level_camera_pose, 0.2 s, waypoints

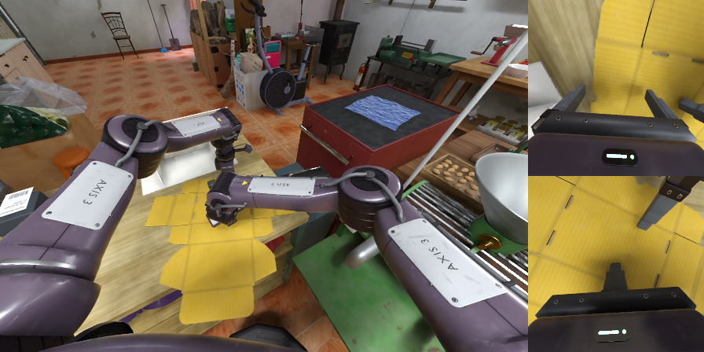R -133 589 381, -12 86 50, 84 -18 52, 0. L -139 576 534, 2 100 -3, 19 -3 -98, 110. Base. Head 9 46. Camera 606, 0 72 70, 100 0 0
R467647345488586550584482552000 L465644383502600497519497402110 B500500500 E500500

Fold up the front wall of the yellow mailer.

R467651345488587548583482552000 L465647384502600497519497402110
